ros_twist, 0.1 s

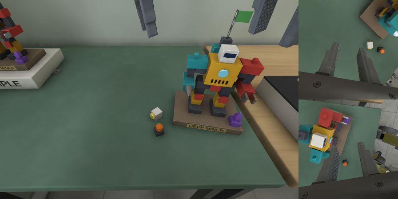R 318 -111 241, 10 -19 -98, -88 -47 0, 32. L 441 59 195, 10 -20 -97, -90 -44 0, 32. Base. Head 8 45. Camera 121 11 297, 70 10 -70, 14 -99 0

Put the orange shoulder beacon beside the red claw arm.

right_twist: {linear: {x: -0.015, y: 0.227, z: -0.125}, angular: {x: 0.00, y: 0.00, z: 0.00}}
right_gripper: {position: 0.032}
left_twist: {linear: {x: 0.073, y: 0.166, z: -0.038}, angular: {x: -0.28, y: -0.20, z: 0.78}}
left_gripper: {position: 0.032}
cmd_vel: {linear: {x: 0.000, y: 0.000}, angular: {z: 0.00}}
head: {pan: 0.00, tilt: 0.00}
